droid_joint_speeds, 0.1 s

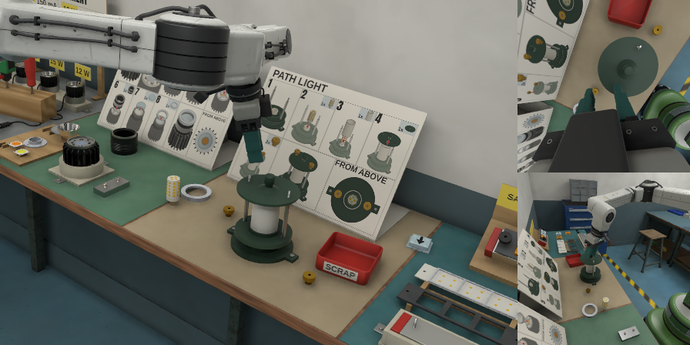R joints 83 92 -100 95 -102 73 -101, 762 -320 1043, 18 -19 -97, -90 -44 -8, 38. Torso joints 522. Camera -275 -771 1552, 83 35 -44, 43 -90 10

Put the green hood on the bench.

[0.20, 0.11, -0.03, 0.11, -0.06, -0.13, -0.59, 0.60, 0.000]
